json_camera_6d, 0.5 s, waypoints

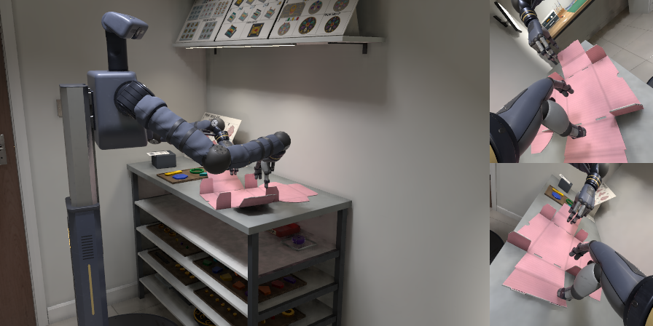R 69 70 1793, -7 94 33, -32 -34 88, 76, tips 15 2 125, 23 93 125, 6 93 126, -10 40 66, -21 39 60. L -75 34 2021, 4 98 17, -55 -12 82, 79, tips 15 1 124, 24 -92 126, 6 -93 125, -10 -40 66, -21 -39 60. Base. Camera 1457, 0 -97 -23
{"right": {"position": [0.069, 0.070, 1.793], "rotation": [-0.945, 0.047, -0.324, -0.320, -0.338, 0.885], "gripper": 0.076, "thumb": [0.015, 0.002, 0.125], "index": [0.023, 0.093, 0.125], "middle": [0.006, 0.093, 0.126], "ring": [-0.010, 0.040, 0.066], "little": [-0.021, 0.039, 0.060]}, "left": {"position": [-0.075, 0.034, 2.021], "rotation": [-0.833, 0.126, -0.538, -0.552, -0.124, 0.825], "gripper": 0.079, "thumb": [0.015, 0.001, 0.124], "index": [0.024, -0.092, 0.126], "middle": [0.006, -0.093, 0.125], "ring": [-0.010, -0.040, 0.066], "little": [-0.021, -0.039, 0.060]}, "base": [0.000, 0.000, 0.000]}

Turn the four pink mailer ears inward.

{"right": {"position": [0.082, 0.066, 1.822], "rotation": [-0.944, 0.049, -0.326, -0.323, -0.337, 0.885], "gripper": 0.059, "thumb": [0.015, 0.010, 0.124], "index": [0.023, 0.083, 0.125], "middle": [0.006, 0.083, 0.126], "ring": [-0.010, 0.041, 0.066], "little": [-0.021, 0.039, 0.060]}, "left": {"position": [-0.055, 0.059, 1.969], "rotation": [-0.810, 0.140, -0.569, -0.586, -0.177, 0.791], "gripper": 0.068, "thumb": [0.015, -0.006, 0.124], "index": [0.023, -0.090, 0.126], "middle": [0.006, -0.087, 0.125], "ring": [-0.010, -0.040, 0.066], "little": [-0.021, -0.039, 0.060]}, "base": [0.000, 0.000, 0.001]}
